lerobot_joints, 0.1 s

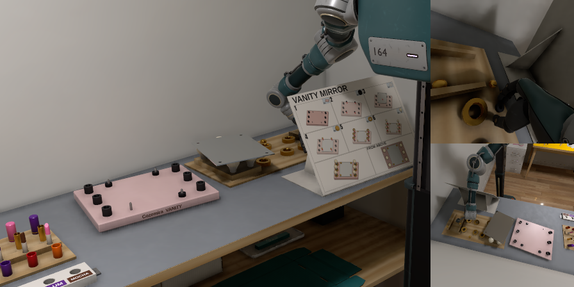R joints 121 141 -140 44 71 -83 148, -248 -581 23, 0 0 -100, -68 74 -1, 32, tips 15 23 125, 24 70 125, 6 70 125, -10 40 66, -22 39 59. Torso joints 858. Base. Camera 1014 718 677, -53 -79 -32, -82 57 -7
{"j1.pos": 120.7, "j2.pos": 141.5, "j3.pos": -140.3, "j4.pos": 43.8, "j5.pos": 70.6, "j6.pos": -82.6, "j7.pos": 148.5, "grip.pos": 34, "thumb_x.pos": 15.2, "thumb_y.pos": 22.7, "thumb_z.pos": 124.7, "index_x.pos": 23.7, "index_y.pos": 70.2, "index_z.pos": 125.3, "middle_x.pos": 6.4, "middle_y.pos": 70.1, "middle_z.pos": 125.2, "ring_x.pos": -9.9, "ring_y.pos": 40.2, "ring_z.pos": 65.8, "little_x.pos": -21.6, "little_y.pos": 39.0, "little_z.pos": 59.5, "t1.pos": 858.0, "forward.pos": 0.0, "left.pos": 0.0, "turn_left.pos": 0.0}

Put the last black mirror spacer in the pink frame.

{"j1.pos": 121.0, "j2.pos": 141.5, "j3.pos": -140.5, "j4.pos": 43.5, "j5.pos": 70.5, "j6.pos": -82.5, "j7.pos": 148.3, "grip.pos": 32, "thumb_x.pos": 15.2, "thumb_y.pos": 25.9, "thumb_z.pos": 124.7, "index_x.pos": 23.7, "index_y.pos": 67.8, "index_z.pos": 125.4, "middle_x.pos": 6.4, "middle_y.pos": 67.6, "middle_z.pos": 125.2, "ring_x.pos": -9.9, "ring_y.pos": 40.2, "ring_z.pos": 65.8, "little_x.pos": -21.4, "little_y.pos": 39.0, "little_z.pos": 59.6, "t1.pos": 857.8, "forward.pos": 0.1, "left.pos": 0.0, "turn_left.pos": 0.0}
